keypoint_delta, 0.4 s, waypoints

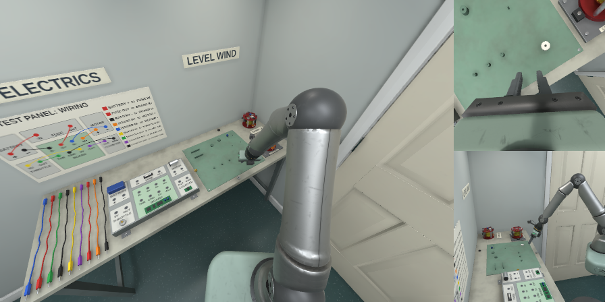R 106 648 561, -10 90 43, 99 8 8, 30. Head 2 45. Camera 719, 0 71 70, 100 0 0

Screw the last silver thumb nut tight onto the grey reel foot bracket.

R479532427474490499466483532
